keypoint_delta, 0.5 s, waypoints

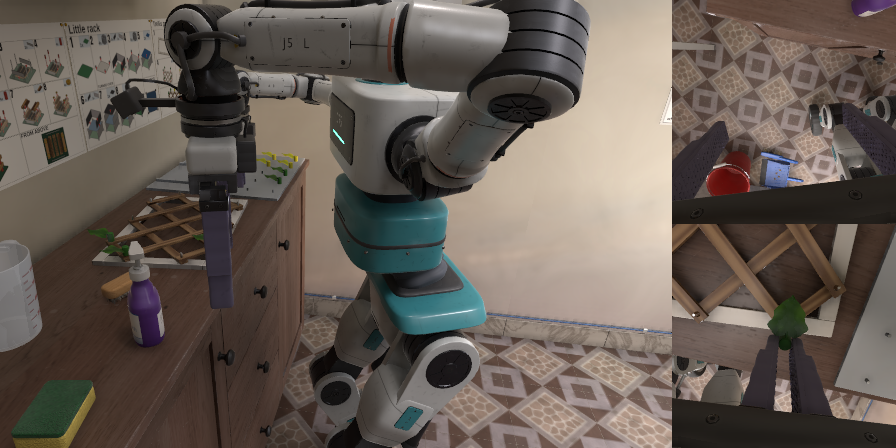R -243 436 1193, 0 100 0, 3 0 100, 13. L -128 291 499, 0 100 0, -20 0 98, 128. Base. Camera 529, 2 42 91, 100 -4 0

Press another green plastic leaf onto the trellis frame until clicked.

R500536500500500513499500487 B500500500
